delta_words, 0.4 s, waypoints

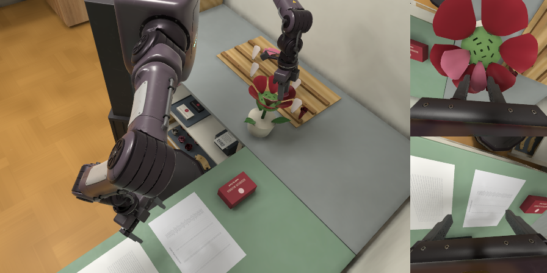R -98 922 332, 42 91 -5, 51 -19 84, 110. L 365 817 815, 15 98 -16, 58 5 81, 35. Base. Camera 1822, 6 81 59, 100 -8 0

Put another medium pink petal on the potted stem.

R right 0 L right 1 away 1 tipnear 1 open 30 B500500500
